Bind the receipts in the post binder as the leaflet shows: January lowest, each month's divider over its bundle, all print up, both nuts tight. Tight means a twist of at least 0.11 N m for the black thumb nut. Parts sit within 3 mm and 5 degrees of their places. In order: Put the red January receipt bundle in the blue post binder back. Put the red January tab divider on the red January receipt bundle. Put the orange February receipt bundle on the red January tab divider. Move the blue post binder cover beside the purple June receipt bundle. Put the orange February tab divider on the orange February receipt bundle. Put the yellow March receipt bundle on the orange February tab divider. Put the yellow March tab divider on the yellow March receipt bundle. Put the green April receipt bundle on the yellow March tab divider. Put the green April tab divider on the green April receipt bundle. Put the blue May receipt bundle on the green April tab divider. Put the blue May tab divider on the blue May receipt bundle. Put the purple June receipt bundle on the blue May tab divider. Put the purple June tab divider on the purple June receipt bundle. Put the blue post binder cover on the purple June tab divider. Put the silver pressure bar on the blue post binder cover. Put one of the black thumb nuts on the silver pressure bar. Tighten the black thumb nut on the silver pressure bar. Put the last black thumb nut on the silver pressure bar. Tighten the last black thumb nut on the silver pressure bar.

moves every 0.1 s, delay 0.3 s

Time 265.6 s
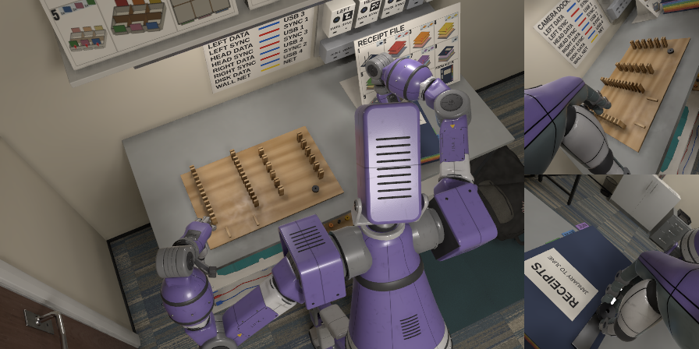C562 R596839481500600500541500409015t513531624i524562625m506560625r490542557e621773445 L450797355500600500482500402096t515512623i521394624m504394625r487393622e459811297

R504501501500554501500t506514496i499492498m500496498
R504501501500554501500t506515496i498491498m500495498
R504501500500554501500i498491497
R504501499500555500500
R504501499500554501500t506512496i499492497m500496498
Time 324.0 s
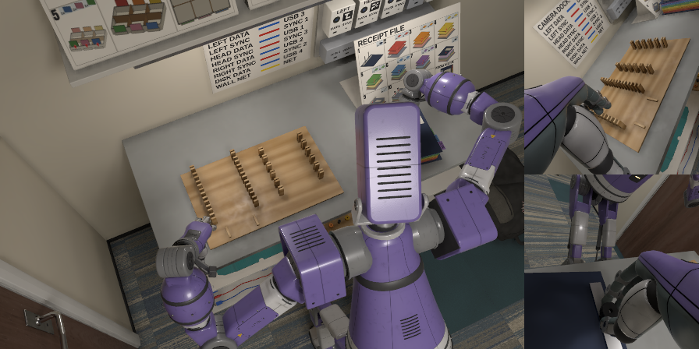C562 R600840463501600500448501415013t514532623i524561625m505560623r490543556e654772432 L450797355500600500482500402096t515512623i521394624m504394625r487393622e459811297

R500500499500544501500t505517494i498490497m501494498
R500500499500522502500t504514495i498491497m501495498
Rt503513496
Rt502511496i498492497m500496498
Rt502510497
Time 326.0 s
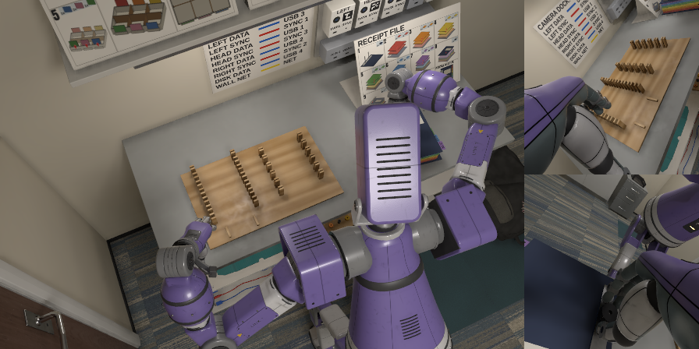C562 R600840462499600499523500403026t515526624i524567626m506567625r490541560e642771438 L450797355500600500482500402096t515512623i521394624m504394625r487393622e459811297

R499500500501446499500r500500502
R499500500500444500500e503490497
R500500500500444500500
R500499500500445500500
R500500500500446500500e523494486
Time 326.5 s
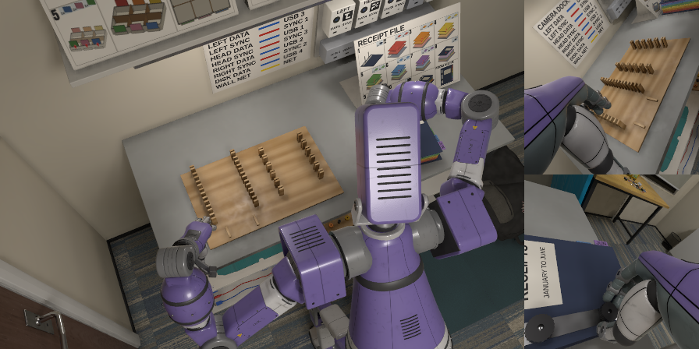C562 R600840462500600500595500468027t515526624i524568626m507568625r490540565e637767440 L450797355500600500482500402096t515512623i521394624m504394625r487393622e459811297

R500500500500445500500
R500500500500444500500
R500500499500446501500e545515466
R500500500500445501500
R501500500501458500500
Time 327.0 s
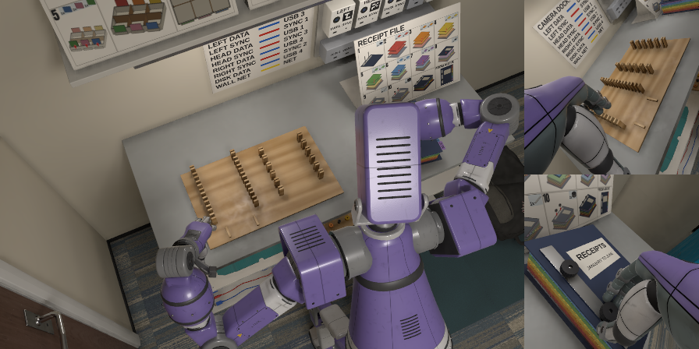C562 R600840462500600499576500565027t515526624i524568626m507568625r490540566e647764435 L450797355500600500482500402096t515512623i521394624m504394625r487393622e459811297

R501500500501479500500
hold
hold
hold
Rt500504500i500494500m500495500
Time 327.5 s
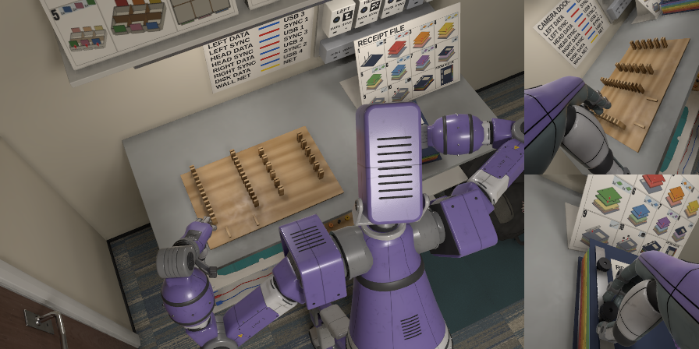C562 R600839462501600500517500599027t515526624i524568626m507568625r490540566e666770420 L450797355500600500482500402096t515512623i521394624m504394625r487393622e459811297

hold
Ri500494500m500495500
Rt500503501m500496500
Rt500503501i500499500
Rt500506498i499495498m499496498
Rt502519493i498488496m499490495r500500498
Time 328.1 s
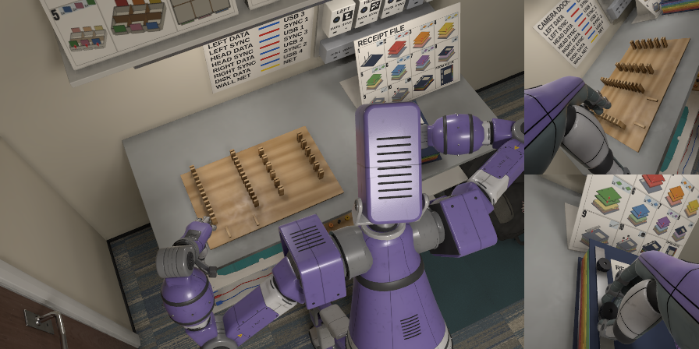C562 R600839462500600500518500598019t515529624i524563626m507564626r490540566e667770420 L450797355500600500482500402096t515512623i521394624m504394625r487393622e459811297

Rt502524490i498486495m499488494r500500497
R500500500500512500500t502520493i498488496m499490496
R500500500500534500500t500513496i498491497m500492497r500500497
R500500500500550500500r500500497
R500500500500556500500
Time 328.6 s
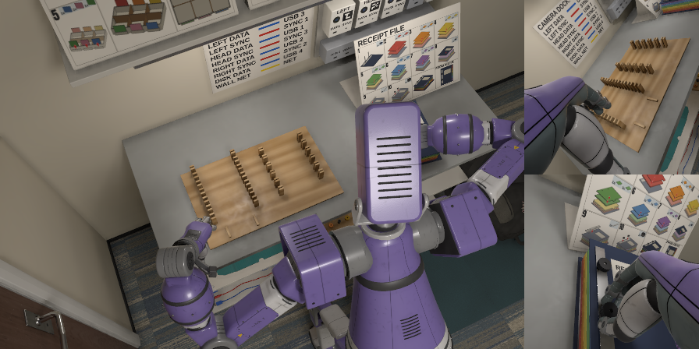C562 R600840462500600500520500598014t516532624i524561625m506562625r490540563e667770420 L450797355500600500482500402096t515512623i521394624m504394625r487393622e459811297

R500500499500557500500t501515495r500501497
R500500499499556499500t502516494i498491497m499491496e465498524 Le499500500
R500500499499555499500t502517494r500501497e469493519
R500500499500556500500e474489513 Le500500499
R500500499500557500500t501520493i498489496m499490496r500501498
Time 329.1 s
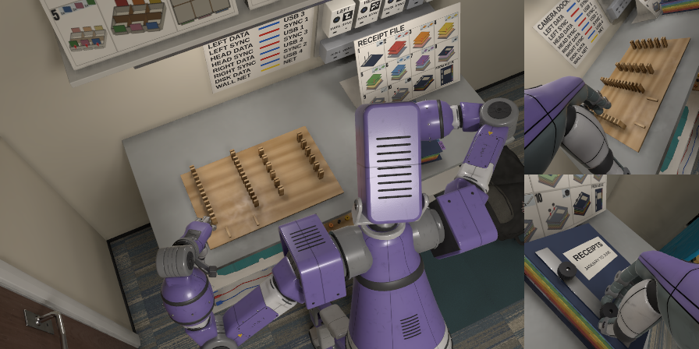C562 R600840463499600500590501543015t515531624i524560625m507562625r490541559e649769435 L450797355500600500482500402096t515512623i521394624m504394625r487393622e459811297

R500500499500556500500t501521493i498488496m499489496e491503506
R500500499499555500500t501522492r500501499
R500500499500554501500
R500500499500556501500t501520493i498489497m500490496
R499500499500556500500t501519494i499490497m500491496e516505492
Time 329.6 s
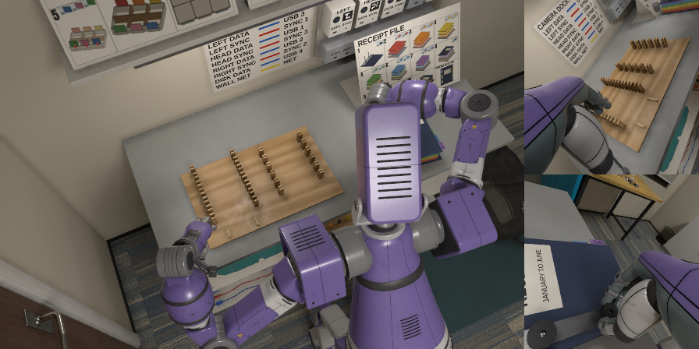C562 R600840463500600500583500445014t515531624i523560625m506561625r490542556e636767440 L450797355500600500482500402096t515512623i521394624m504394625r487393622e459811297

R499500499500555500500t501518494i499492497m500492496
R499500499500555501500t501515495i499493497m500493497
R500500499500557501500t500511497i499495498m500495498
R500500500500556500500
R500500500500556500500t501510498i499497500m500496499
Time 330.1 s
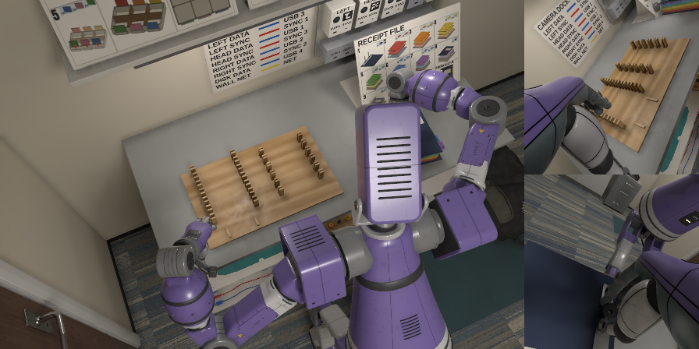C562 R600840462501600500496500400014t515531624i524559625m506561625r490543556e643771438 L450797355500600500482500402096t515512623i521394624m504394625r487393622e459811297

R500500500500555501500t502511497i499496499
R500500500500555501500t502512497m500495498
R500501500500555500500
R500500500500543501500
R500500500501523501500m500494498
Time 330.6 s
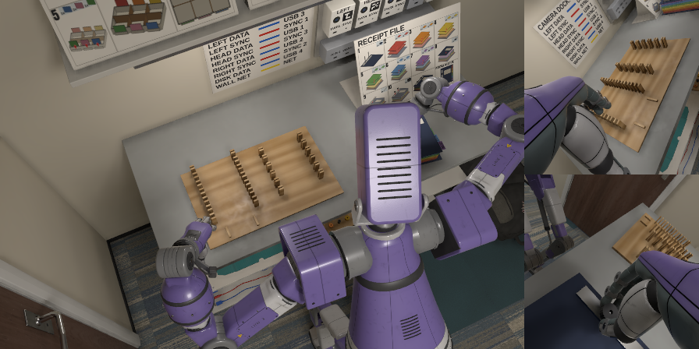C562 R600840462500600500412500453015t514530624i524559626m506562626r490543556e663774424 L450797355500600500482500402096t515512623i521394624m504394625r487393622e459811297

hold
Rt502508498i499497499m500496498
hold
R500500500500498500500t501504499i499498499m500498499
R500500500500494500500t499500500i500499500m500499500
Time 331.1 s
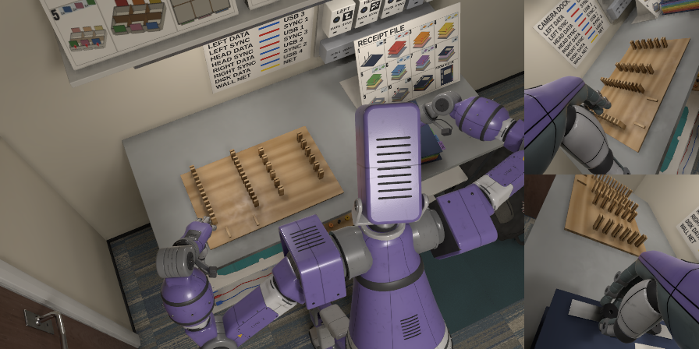C562 R600840462500600500400500501015t514530624i524559625m507562625r490543556e673775412 L450797355500600500482500402096t515512623i521394624m504394625r487393622e459811297

R500500500500481500500t500499500i500501500m500501500e491496515
R500501500500462499500t500499500i500502500m500502500
R500501501500449499500t500498500i500502500m500503500
R500501500499446500500t500498500i500502500m500503500e465495541
R499500500499444500500t500497500i500507500m500504500r500499504
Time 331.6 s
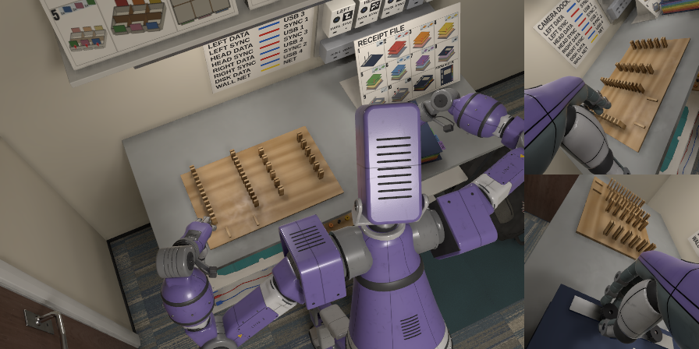C562 R600839462500600501402500481018t514529624i524561626m507563625r490543556e671775415 L450797355500600500482500402096t515512623i521394624m504394625r487393622e459811297

R500499500500444499500t501498500r500498506
R500500500500444499500i499504499r500497507
R500500500500445499500i499500500r500499505
R500500500500445499500r500500504e471495518
R500500500500445499500
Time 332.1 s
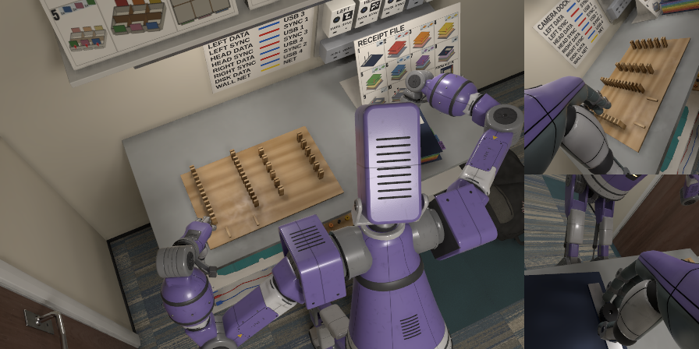C562 R600840462499600500463500407027t515526624i524568626m507568625r490541560e653773432 L450797355500600500482500402096t515512623i521394624m504394625r487393622e459811297

R500500500500444499500
R500500500501444499500r500500501e485491507
R500500500501445499500e492485503
R499500500501444499500e494480500
R500500500500445500500
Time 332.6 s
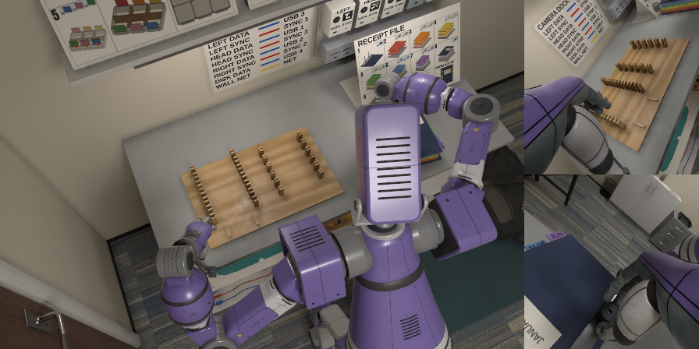C562 R600840462499600499560500420027t515526624i523568626m507568625r490541565e639771440 L450797355500600500482500402096t515512623i521394624m504394625r487393622e459811297

R500499500500446500500
R500500500500445500500
R500500500500445500500
R500500500500446500500
R500500500500445500500
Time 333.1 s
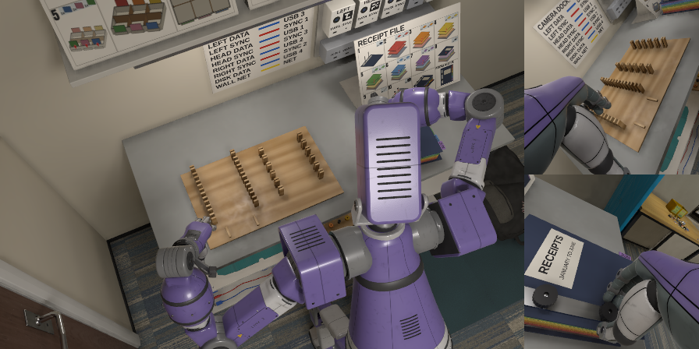C562 R600840462500600500600500509027t515526624i523568626m507568625r490540566e639764439 L450797355500600500482500402096t515512623i521394624m504394625r487393622e459811297

R500501499500446500500e545517467
R500500499501446501500e550527457
R501500500501458501500
R502500500501478500500
hold
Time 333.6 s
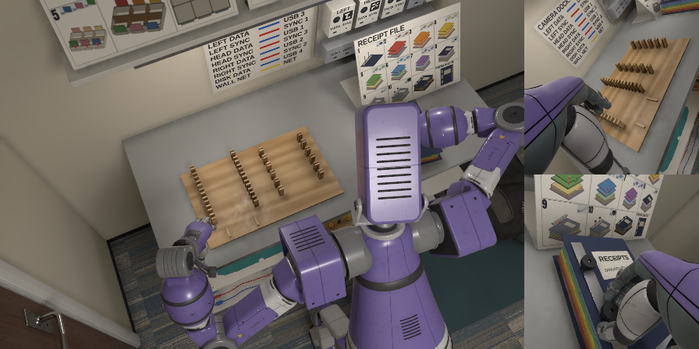C562 R600840462500600499545501589027t515526624i523568626m507568625r490540566e656766429 L450797355500600500482500402096t515512623i521394624m504394625r487393622e459811297

R500500501
hold
Rt500505500i500494500m500495500
hold
Ri500494500m500495500
Ri500498500m500499500
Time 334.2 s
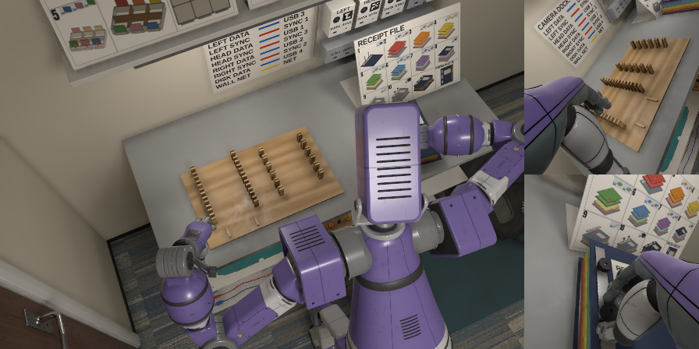C562 R600840462500600500517500599027t515526624i523568626m507568625r490540566e667771419 L450797355500600500482500402096t515512623i521394624m504394625r487393622e459811297

Rt501508498i499494498m499496498r500500499
Rt502517494i499490496m499492496r500500497
Rt501516495i499491497
Rt501516494i498491497m500493497r500500497
R500500500500513500500t502518494i498490497m500492497r500500497
R500500500500534500500t502519493i498488496m500491497
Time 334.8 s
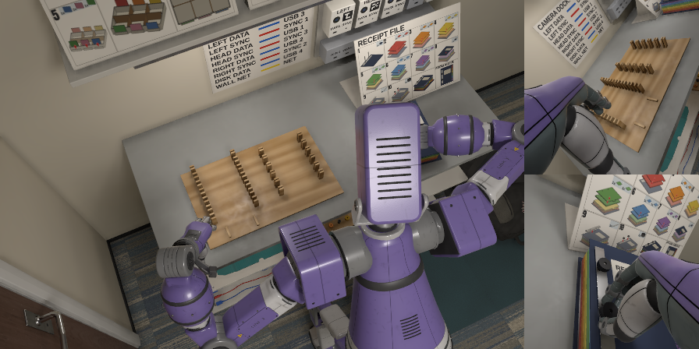C562 R600840462500600500517500598015t515532624i524562625m506562625r490541565e667771419 L450797355500600500482500402096t515512623i521394624m504394625r487393622e459811297

R500500500499550500500r500500497
R500500501499555500500r500501497
R500500500500557499500t502521492i497488496m500491496e460498532
R500500500500557499500t503522492r500501497e463493526
R500500500499555500500e468488518 Le500500501
